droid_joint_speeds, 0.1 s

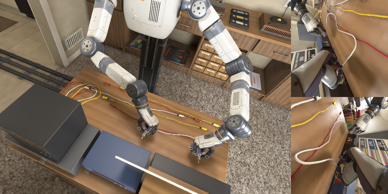R joints 51 -2 -76 72 28 -46 -21, 565 196 854, 55 -5 -83, 6 100 -1, 1, tips 18 34 107, 19 56 108, 7 45 62, -10 43 56, -22 42 51. L joints 20 56 -20 75 95 -59 -114, 570 456 855, 55 14 -82, -5 99 13, 1, tips 18 -35 107, 19 -57 108, 6 -45 63, -10 -43 56, -22 -42 51. Torso joints 750. Camera 900 251 1572, -60 -15 -79, -36 93 10

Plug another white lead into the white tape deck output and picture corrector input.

[0.31, -0.10, -0.48, -0.51, 0.51, 0.50, -0.04, 1.00, 0.000, 0.000, 0.000, 0.000, 0.000, 0.000, 0.000, 0.000, 0.000, 0.000, 0.000, 0.000, 0.000, 0.000, 0.000, 0.34, -0.25, -0.13, -0.51, -0.07, -0.16, -0.30, 1.00, 0.000, 0.000, 0.000, 0.000, 0.000, 0.000, 0.000, 0.000, 0.000, 0.000, 0.000, 0.000, 0.000, 0.000, 0.000, -0.008]
